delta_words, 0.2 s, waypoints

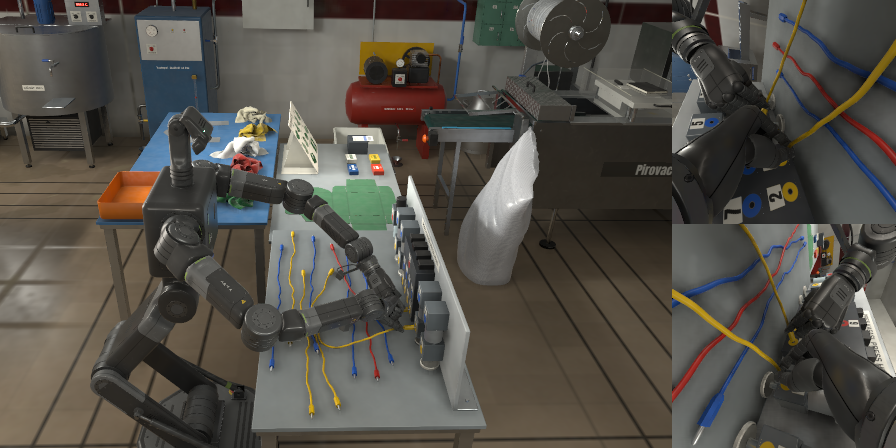R 221 1118 1412, 65 76 3, -5 0 100, 0, tips 15 39 125, 16 53 126, 6 44 68, -10 40 61, -21 39 55. L 219 1134 1523, 65 76 3, -4 -1 100, 0, tips 16 -38 126, 18 -53 126, 7 -43 66, -9 -40 59, -21 -40 53. Base. Camera 1181, 1 48 88, 100 -3 0

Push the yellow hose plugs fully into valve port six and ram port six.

R right 15 up 5 tipnear 2 ccw 2 tipright 1t502522492i503481491m500500498r500500498l500500498 L right 14 up 4 away 5 tipaway 2 cw 1 tipright 1t501476491i503520492m500500498r499499499l500500499 B500500500
